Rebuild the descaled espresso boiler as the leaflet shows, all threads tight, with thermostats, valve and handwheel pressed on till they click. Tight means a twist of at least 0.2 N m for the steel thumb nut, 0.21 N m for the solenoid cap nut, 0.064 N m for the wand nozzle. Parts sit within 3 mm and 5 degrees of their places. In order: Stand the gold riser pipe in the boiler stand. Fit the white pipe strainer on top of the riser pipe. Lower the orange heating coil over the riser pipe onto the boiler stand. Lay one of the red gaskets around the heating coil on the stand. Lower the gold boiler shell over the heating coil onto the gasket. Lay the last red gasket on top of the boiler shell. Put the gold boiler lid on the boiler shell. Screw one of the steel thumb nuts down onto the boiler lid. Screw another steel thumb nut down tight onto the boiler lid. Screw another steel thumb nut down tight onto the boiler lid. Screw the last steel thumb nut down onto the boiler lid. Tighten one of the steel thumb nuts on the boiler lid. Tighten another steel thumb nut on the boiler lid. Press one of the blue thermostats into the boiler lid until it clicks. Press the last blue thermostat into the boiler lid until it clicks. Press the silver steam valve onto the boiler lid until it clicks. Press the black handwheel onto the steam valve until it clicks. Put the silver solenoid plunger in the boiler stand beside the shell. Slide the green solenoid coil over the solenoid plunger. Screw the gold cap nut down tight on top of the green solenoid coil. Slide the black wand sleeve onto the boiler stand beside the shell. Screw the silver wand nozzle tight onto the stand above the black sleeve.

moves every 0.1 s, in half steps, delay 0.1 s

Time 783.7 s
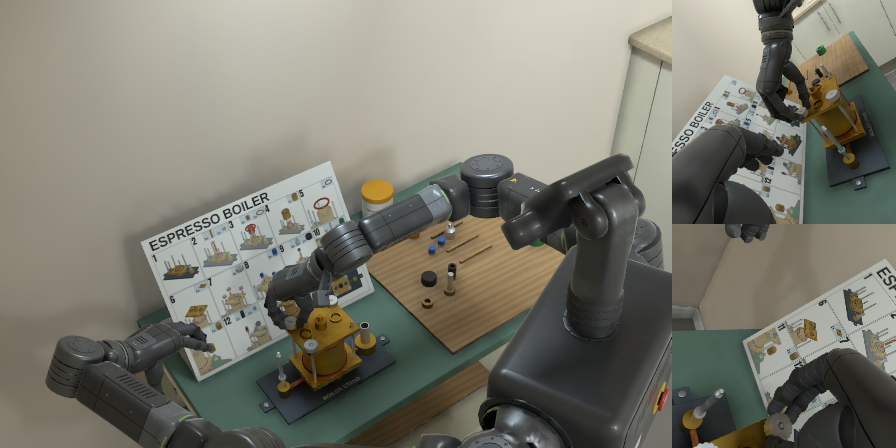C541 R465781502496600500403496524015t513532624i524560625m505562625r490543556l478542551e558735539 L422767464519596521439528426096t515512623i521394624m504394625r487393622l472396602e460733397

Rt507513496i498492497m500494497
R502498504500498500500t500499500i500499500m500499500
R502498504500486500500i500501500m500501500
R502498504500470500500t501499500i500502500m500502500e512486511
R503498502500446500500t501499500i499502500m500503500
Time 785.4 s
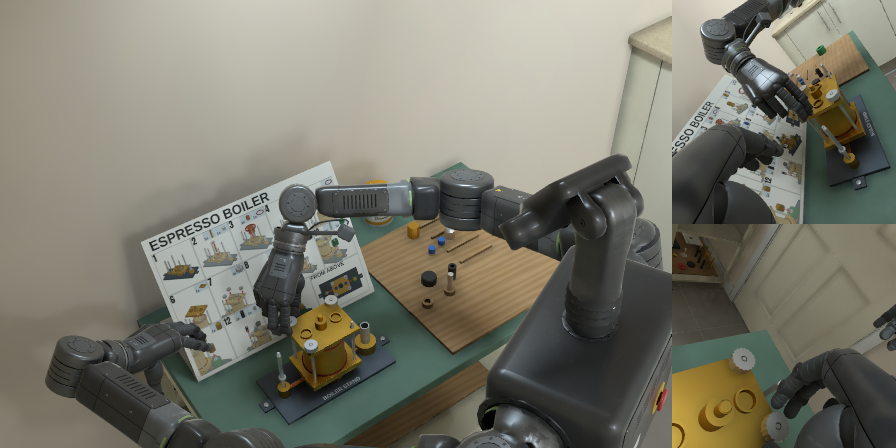C541 R465781502499600496463496407028t515525624i524569625m506568625r490541565l478539559e548737531 L422767464519596521439528426096t515512623i521394624m504394625r487393622l472396602e460733397

hold
Ri500499500m500498500
R500500500502502501500t500506500i500494500m500495500
Rt500509500i500491500
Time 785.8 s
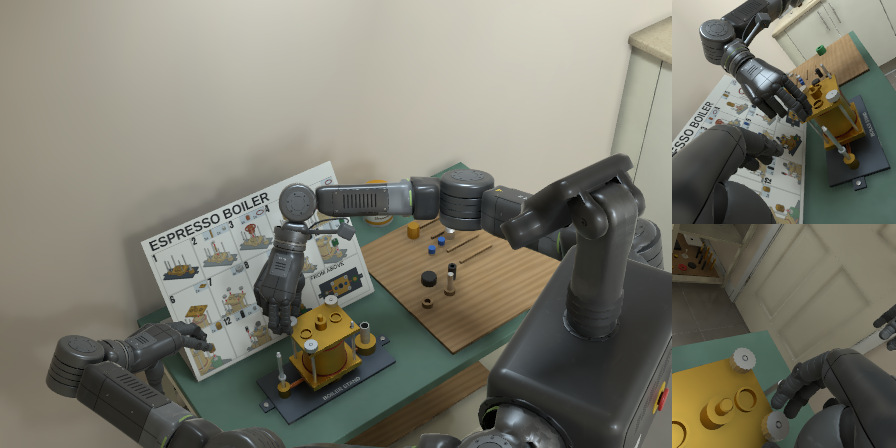C541 R465781503499600496463496407028t515525624i524568625m506568625r490540566l478539559e548736531 L422767464519596521439528426096t515512623i521394624m504394625r487393622l472396602e460733397

R504500500500504500500t500503500i500496500m500495500
R504498500500508500500t500497500i500501500m500495500
R503498499500516500500t502508498i499495499m500497499
R503498502500540500500t504526491i498487496m499490495r500501498l501500498
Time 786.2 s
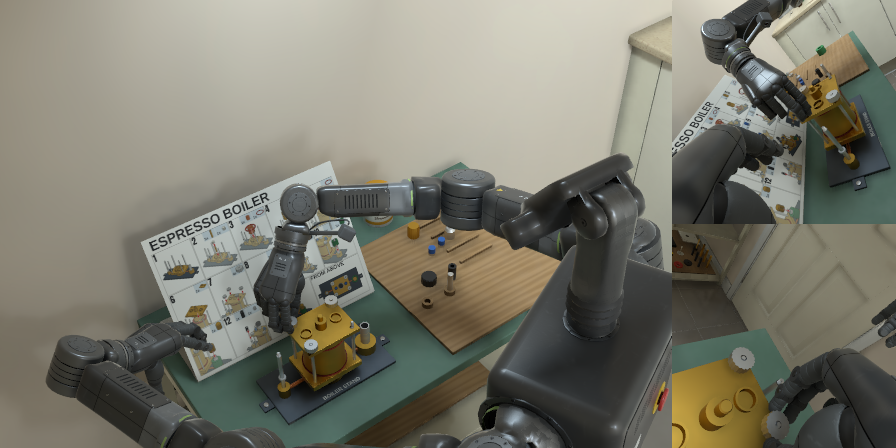C541 R465781503499600497460496408020t514528624i524564625m506562625r490540566l478539559e549737531 L422767464519596521439528426096t515512623i521394624m504394625r487393622l472396602e460733397

R504498500500558500500t504530489i498485495m499488494r500500497
R504498500499546502500t505530488i498484494m499487494r500500497l501501497
Rt508532485i497481492m500486493r500500497
Rt511534484i496480492m500485492r500500497l500500498
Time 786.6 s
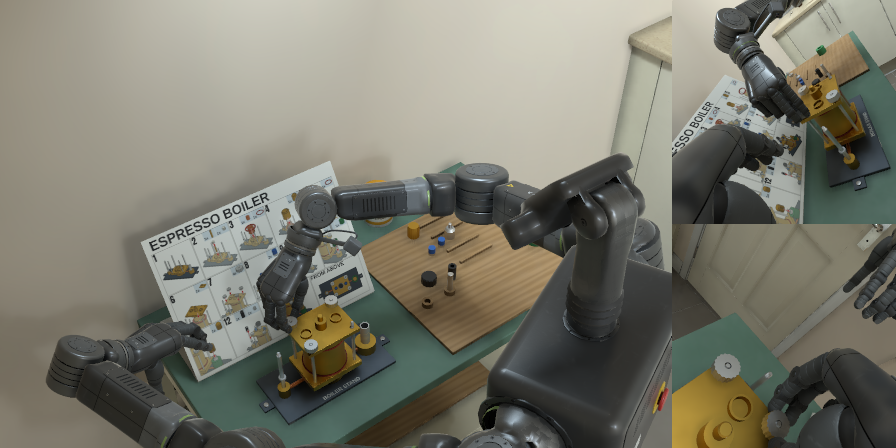C541 R465781503498600497435496424014t510533623i525562625m506560624r490540563l479540557e556738536 L423767464519596521439528426096t515512623i521394624m504394625r487393622l472396602e460733397

Rt512535482i495479491m499484491r500500497l500500498
Rt512534483m498484492r500500497l500500498
R504496498500510500500t512530486i494481493m499487494l500501498
R504496498500524500500t513528488i494482493m500490495r500501497l500501498
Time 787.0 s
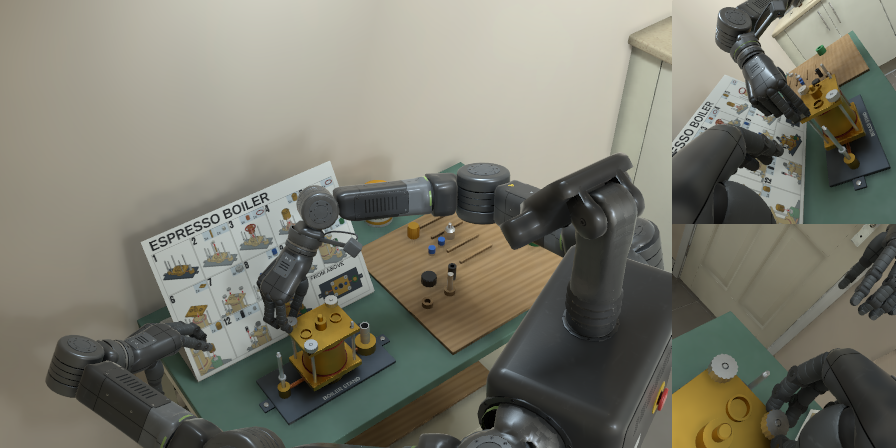C541 R465782503497600497434496425011t509535622i527561625m505558623r490540560l479540554e556738537 L422767464519596521439528426096t515512623i521394624m504394625r487393622l472396602e460733397

R504496498500528500500t513525490i495484494m500491496l500501498
Rt514523491i496485494m500492496l500501498
Rt516521492i496486494m501492496r500501499
Rt517520493i496486495m501493497
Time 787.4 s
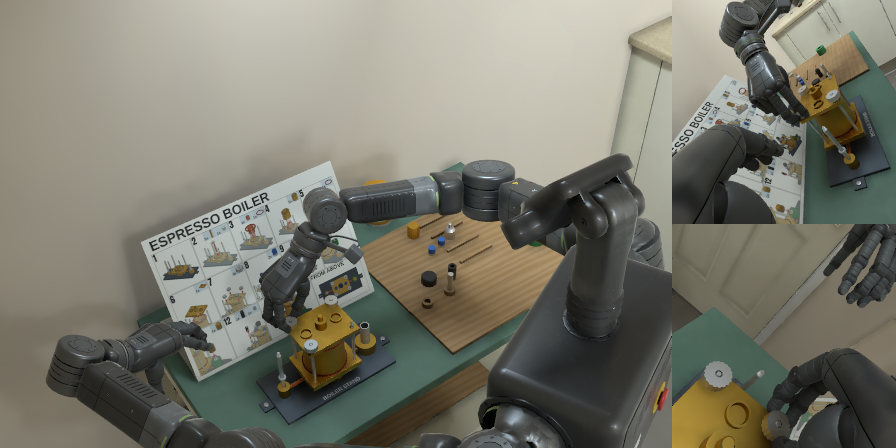C541 R465781503497600497424496435012t507534622i525562625m505559624r490541557l478541552e559738538 L423767464519596521439528426096t515512623i521394624m504394625r487393622l472396602e460733397

Rr499501499
R503496499500504500500i496485494r499501499
R504498498500518500500t517521492
R504498498500530500500
R505498496500524500500t517524491i496483494r500501500
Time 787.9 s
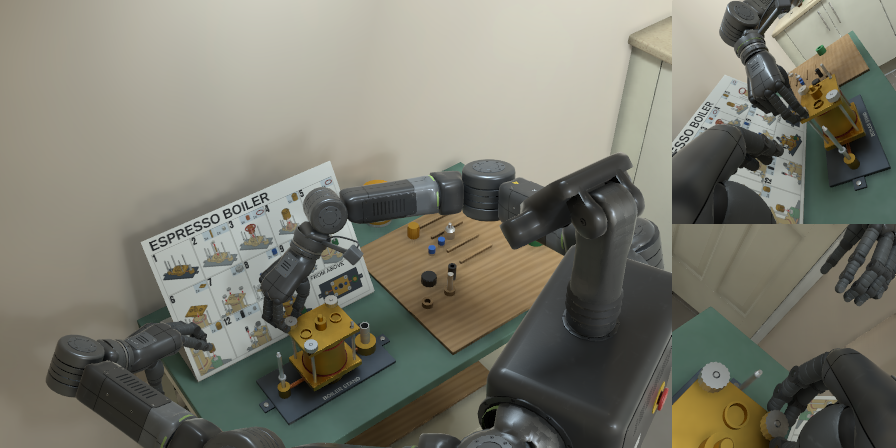C541 R465781503497600497421496439014t510533623i525563625m506559624r490542556l478542551e559738539 L422767464519596521439528426096t515512623i521394624m504394625r487393622l472396602e460733397

Rt516526489i496482493m499492496
Rt513528488i496481493m499491496
hold
Rt513529487i496481492
R505498496500510500500
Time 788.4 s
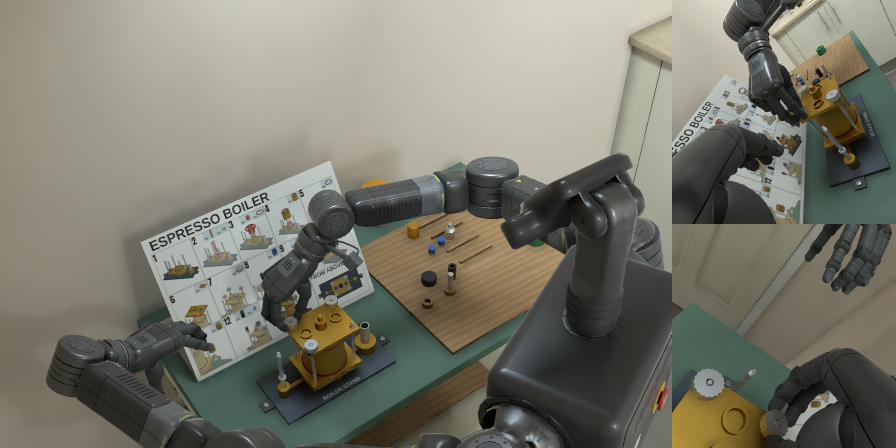C541 R465781503497600498415496447014t514532624i524563625m506559624r490543556l478542551e561737540 L422767464519596521439528426096t515512623i521394624m504394625r487393622l472396602e460733397

R505498496500524500500
R504498498500526500500
R504498498500516500500
hold
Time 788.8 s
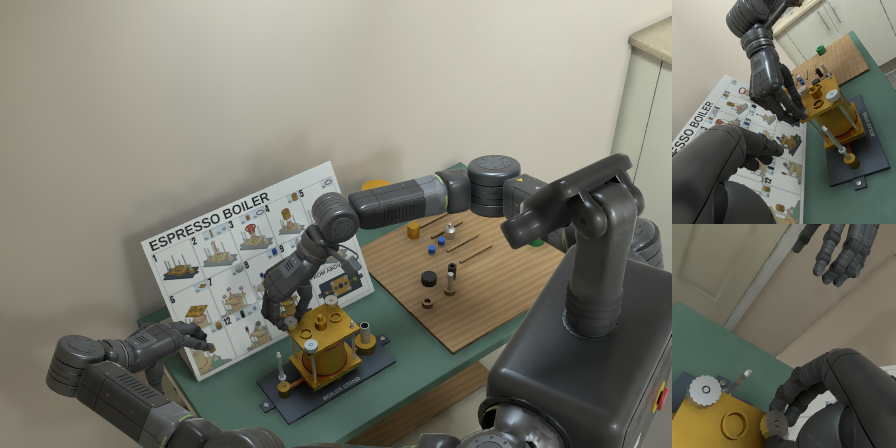C541 R465781503496600498410496457014t513532623i523562625m506560624r490543556l478542551e562737540 L422767464519596521439528426096t515512623i521394624m504394625r487393622l472396602e460733397

Rm500490495
hold
Rt511522492i498485495m500493497
Rt504508498i499495499m499497499
R505498496501498498500t500499500i500501500m499500500
R502498497501486498500i500501500m500501500
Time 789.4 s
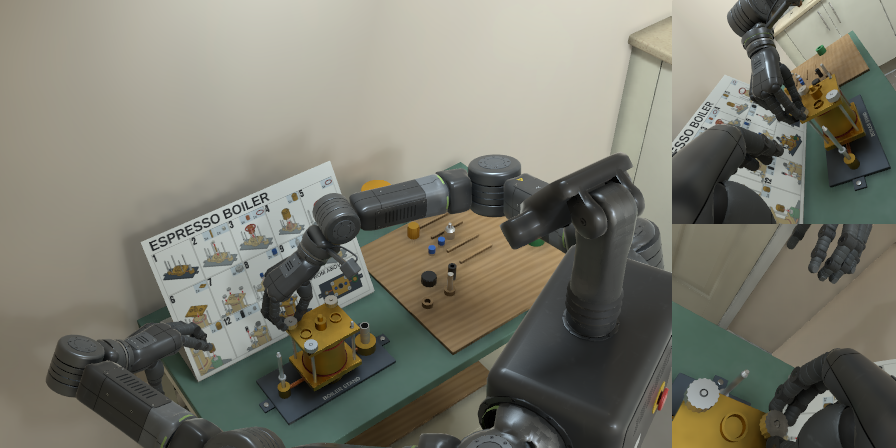C541 R465781503496600498409496459015t512532624i523563625m506560624r490543556l478542551e562737540 L422767464519596521439528426096t515512623i521394624m504394625r487393622l472396602e460733397

R501498498500468500500t501498500i500502500m500501500
R503498499500444500500t502498500i500502500m500502500
R503498499500430500500t502495500i500504500m500505500r500499501l500499501
R501498498499446502500t502496500i500504500m501506500r500500503l500500503
